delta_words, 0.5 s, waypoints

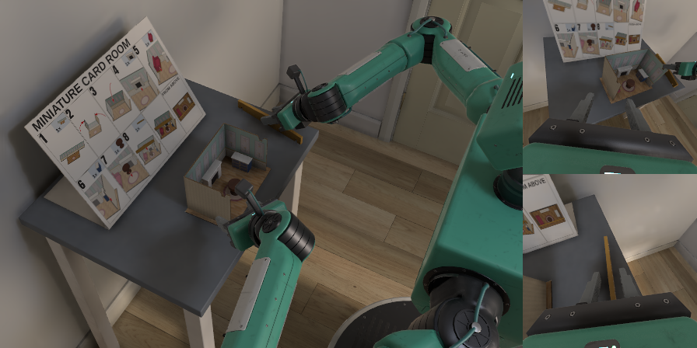R 45 1065 1057, -57 67 47, 63 0 78, 35. L -32 945 666, -43 62 66, 83 -2 55, 60. Base. Camera 1103, 1 78 63, 100 -2 0

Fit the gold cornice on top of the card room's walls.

R left 6 down 15 away 5 tipaway 0 L right 0 tipaway 0 B500500500
